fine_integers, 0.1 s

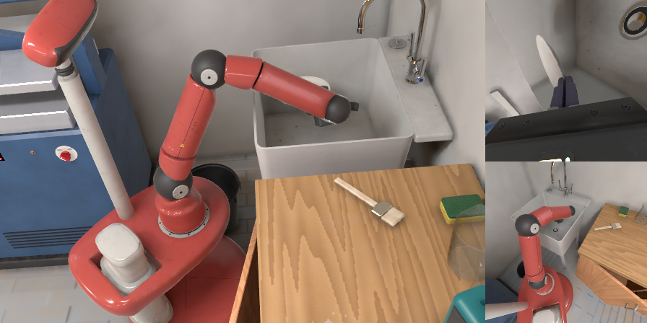R 519 -145 223, 41 73 -55, -27 -49 -83, 2. Camera -397 -932 1211, 43 56 -71, 72 -69 -10
51867,-14455,22296,-21028,5422,-2966,222

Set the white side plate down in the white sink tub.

53684,-12664,17290,-21178,4152,-2411,39
